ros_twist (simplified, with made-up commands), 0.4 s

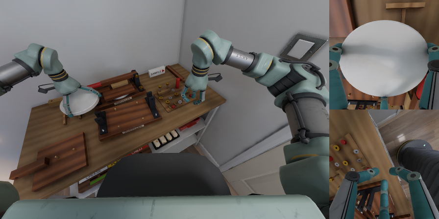R 483 -139 174, 4 -2 -100, -90 43 -5, 28, tips 0 -22 146, 19 11 147, -19 11 146. L 516 440 128, 0 1 -100, 52 85 1, 142, tips 0 95 138, 81 -46 139, -81 -47 138. Base. Camera 104 1 554, 64 -1 -77, -1 -100 0

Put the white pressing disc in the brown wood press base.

right_twist: {linear: {x: 0.001, y: 0.000, z: 0.000}, angular: {x: 0.00, y: 0.00, z: 0.00}}
right_gripper: {position: 0.027}
right_thumb: {thumb_x: 0.000, thumb_y: 0.000, thumb_z: 0.000}
right_index: {index_x: 0.000, index_y: 0.000, index_z: 0.000}
right_middle: {middle_x: 0.000, middle_y: 0.000, middle_z: 0.000}
left_twist: {linear: {x: -0.016, y: -0.263, z: 0.002}, angular: {x: -0.01, y: 0.00, z: -0.06}}
left_gripper: {position: 0.142}
left_thumb: {thumb_x: 0.000, thumb_y: 0.000, thumb_z: 0.000}
left_index: {index_x: 0.000, index_y: 0.000, index_z: 0.000}
left_middle: {middle_x: 0.000, middle_y: 0.000, middle_z: 0.000}
cmd_vel: {linear: {x: 0.000, y: 0.000}, angular: {z: 0.000}}
